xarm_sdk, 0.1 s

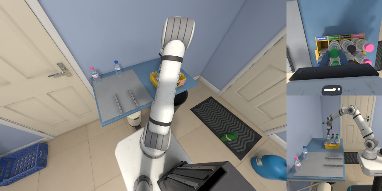R 532 -410 204, 14 -2 -99, -6 -100 1, 30. Base. Camera -12 112 692, 52 -30 -80, -50 -86 0
arm.set_servo_cartesian([531.8, -410.3, 203.8, 179.6, -8.0, -3.5])
arm.set_gripper_position(234)
base.move(0.0, 0.0, 0.0)

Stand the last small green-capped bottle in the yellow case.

arm.set_servo_cartesian([531.2, -409.9, 181.5, 179.6, -8.0, -3.5])
arm.set_gripper_position(143)
